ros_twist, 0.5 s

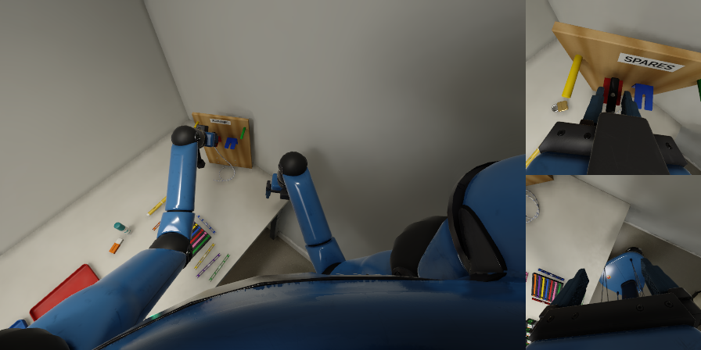R 421 -171 201, 7 3 -100, -34 -94 -6, 94. L 703 43 259, 60 -25 -76, -39 -92 -1, 34. Camera 97 -17 931, 50 -13 -86, -24 -97 0

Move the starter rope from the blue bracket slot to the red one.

right_twist: {linear: {x: 0.000, y: 0.000, z: 0.000}, angular: {x: 0.00, y: 0.00, z: 0.00}}
right_gripper: {position: 0.094}
left_twist: {linear: {x: -0.132, y: 0.057, z: 0.070}, angular: {x: 0.00, y: 0.00, z: 0.00}}
left_gripper: {position: 0.053}
